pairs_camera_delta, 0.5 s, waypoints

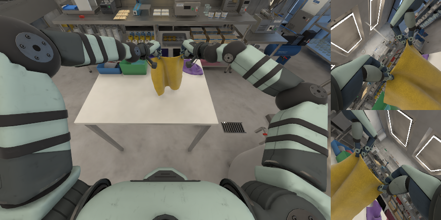R 86 -290 577, -26 6 96, -39 -92 -5, 0, tips 12 30 106, 14 41 105, 3 40 106, -11 38 102. L -31 -285 580, 26 9 96, -43 90 4, 0, tips 13 -33 106, 17 -43 106, 2 -42 107, -11 -38 102. Base. Head 0 56. Camera 1413, 0 -56 -83

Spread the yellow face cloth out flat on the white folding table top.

R: position x=+0 y=+1 z=+0 rotation rx=+0.0 ry=-0.1 rz=+0.0 thumb thumb_x=+3 thumb_y=+23 thumb_z=-9 index index_x=+2 index_y=-11 index_z=-5 middle middle_x=+1 middle_y=-7 middle_z=-4 ring ring_x=+0 ring_y=+1 ring_z=+0 | L: position x=+0 y=+0 z=+0 grip=+1 thumb thumb_x=+2 thumb_y=-24 thumb_z=-9 index index_x=-1 index_y=+11 index_z=-4 middle middle_x=+2 middle_y=+10 middle_z=-5 ring ring_x=+0 ring_y=+0 ring_z=+0 | base forward=+0 left=+0 turn_left=+0.0
